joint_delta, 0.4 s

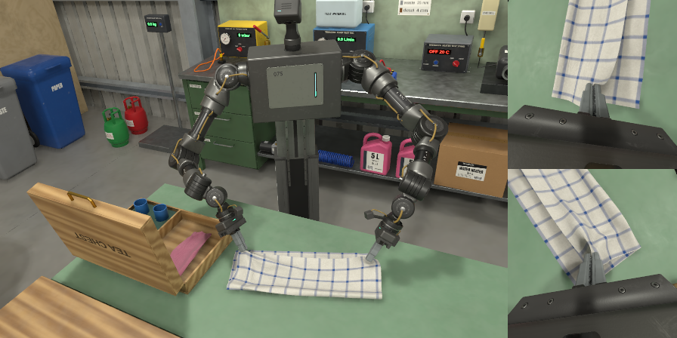R joints 22 36 -30 96 -56 -34 33, 543 -232 72, 44 39 -81, 84 -50 21, 2. L joints 60 34 -82 67 -45 3 8, 622 205 70, 23 -52 -82, -91 17 -37, 2. Torso joints 884. Base. Camera 1679 -69 1102, -85 -7 -52, -2 100 -9

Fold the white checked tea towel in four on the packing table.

R480514477511505494446498 L461539482600544442441498 B500500500
